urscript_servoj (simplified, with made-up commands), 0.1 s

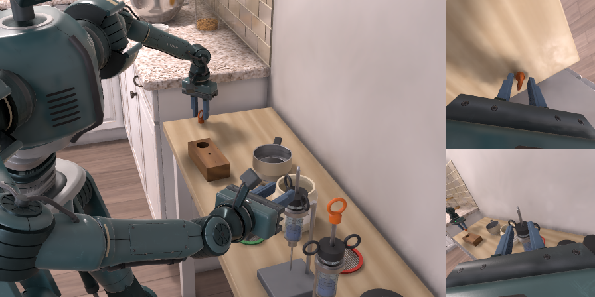R joints 90 41 -116 99 -130 -21 -148, 522 -7 280, 33 93 -15, 94 -34 0, 30. L joints 111 120 -136 71 -91 60 33, 92 705 30, 0 1 -100, -98 20 0, 30. Torso joints 456. Base. Camera 687 -806 847, -28 82 -51, 95 32 0
right: servoj([1.5669, 0.7219, -2.0200, 1.7221, -2.2766, -0.3591, -2.5754])
right: rq_move(185)
left: servoj([1.9316, 2.0950, -2.3761, 1.2333, -1.5915, 1.0439, 0.5847])
left: rq_move(186)
set_torso([0.456])
set_base([0.000, 0.000, 0.0000])

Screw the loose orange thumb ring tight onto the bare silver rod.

left: servoj([1.9355, 2.0938, -2.3831, 1.2308, -1.5904, 1.0396, 0.5843])
set_base([0.000, 0.000, 0.0004])
